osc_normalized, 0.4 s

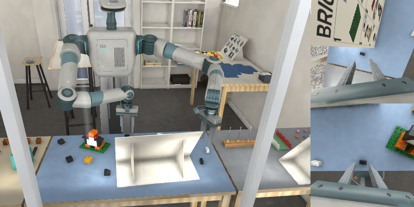R 348 76 51, -1 0 -100, -19 -98 0, 52. L 644 479 152, -1 0 -100, -94 -35 1, 52. Base. Camera 1714 17 934, -88 15 -45, 15 99 3

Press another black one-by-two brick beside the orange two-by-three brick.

[0.000, 0.000, 0.000, 0.000, 0.000, 0.000, 0.19, 0.001, 0.001, -0.452, 0.001, 0.000, -0.455, 0.19, 0.000, 0.000, 0.000]
